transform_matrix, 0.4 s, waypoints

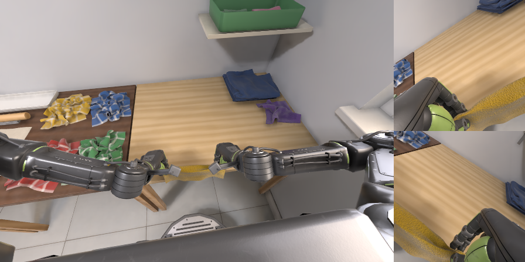R 326 -124 885, -2 18 -98, 100 7 0, 4, tips 11 31 124, 21 49 125, 5 52 125, -13 48 122, -28 49 110. L 328 75 885, -3 -17 -99, -100 5 2, 0, tips 16 -36 125, 22 -50 126, 4 -48 125, -12 -47 122, -28 -49 109. Base. Head -8 54. Camera 95 -10 1431, 58 -8 -81, -14 -99 0
right matrix: -0.065 0.998 -0.016 0.326 0.982 0.067 0.177 -0.124 0.178 -0.004 -0.984 0.885; gripper: 0.004; thumb: 0.011 0.031 0.124; index: 0.021 0.049 0.125; middle: 0.005 0.052 0.125; ring: -0.013 0.048 0.122; little: -0.028 0.049 0.110
left matrix: -0.049 -0.998 -0.031 0.328 -0.984 0.053 -0.168 0.075 0.169 0.023 -0.985 0.885; gripper: 0.000; thumb: 0.016 -0.036 0.125; index: 0.022 -0.050 0.126; middle: 0.004 -0.048 0.125; ring: -0.012 -0.047 0.122; little: -0.028 -0.049 0.109
base: 0.000 0.000 0.000
head: -0.139 0.941

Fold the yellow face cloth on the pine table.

right matrix: -0.052 0.998 -0.040 0.299 0.983 0.058 0.174 -0.124 0.176 -0.030 -0.984 0.868; gripper: 0.000; thumb: 0.018 0.062 0.112; index: 0.019 0.031 0.117; middle: 0.005 0.043 0.121; ring: -0.013 0.046 0.122
left matrix: -0.058 -0.997 -0.052 0.303 -0.984 0.066 -0.164 0.075 0.167 0.042 -0.985 0.869; thumb: 0.019 -0.067 0.110; index: 0.019 -0.031 0.117; middle: 0.004 -0.042 0.121; ring: -0.012 -0.048 0.122
